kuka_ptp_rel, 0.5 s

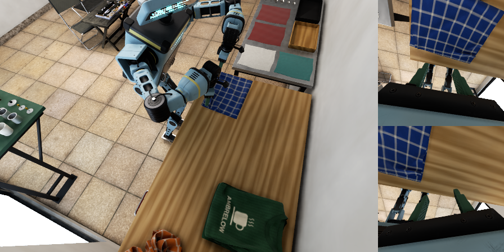R joints 125 50 -94 118 102 -94 43, 413 -219 1011, -8 -4 -100, 43 -90 0, 61. L joints 120 24 -89 106 105 -93 82, 413 60 1016, -14 0 -99, 0 -100 0, 59. Torso joints 434. Base. Camera 621 -855 1852, -24 45 -86, 92 38 -5

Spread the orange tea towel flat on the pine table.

R: PTP_REL {A1 -0.03, A2 0.10, A3 0.00, A4 -0.02, A5 -0.02, A6 0.02, A7 -0.12}
L: PTP_REL {A1 0.01, A2 -0.12, A3 -0.02, A4 -0.11, A5 0.00, A6 -0.02, A7 0.01}
SET_base({forward 3.0, left -14.1, turn_left -0.52})
